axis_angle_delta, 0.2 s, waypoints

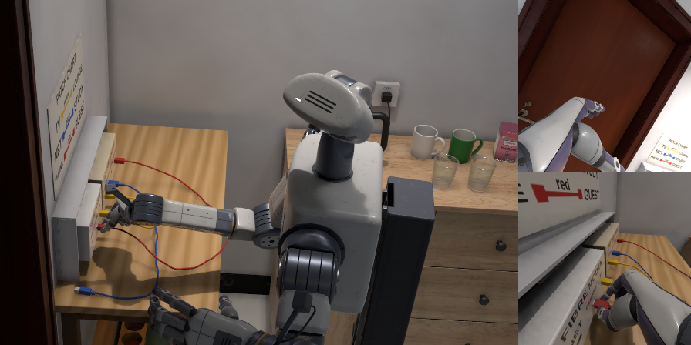R 610 -307 92, 61 6 -79, 10 -99 1, 0, tips 14 37 123, 15 60 126, 7 45 63, -10 43 56, -22 41 51. L 245 390 536, 53 -82 -24, -84 -45 -32, 96, tips 15 12 123, 21 -106 124, 4 -106 125, -13 -107 122, -28 -104 102. Camera 79 1331 1421, 7 -83 -55, -99 -13 8

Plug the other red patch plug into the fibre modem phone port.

right position: 1.2 0.7 -0.1; rotation: 0.36 -0.41 0.84 0.8; gripper: 0.0; thumb: 0.7 3.2 -1.6; index: 0.8 -3.7 -2.0; middle: 0.0 0.0 0.0; ring: 0.0 0.0 -0.1; little: 0.0 0.0 0.0
left position: 0.4 0.2 -0.1; rotation: -0.40 0.77 0.50 0.2; index: 0.0 0.0 0.0; middle: 0.0 0.0 0.0
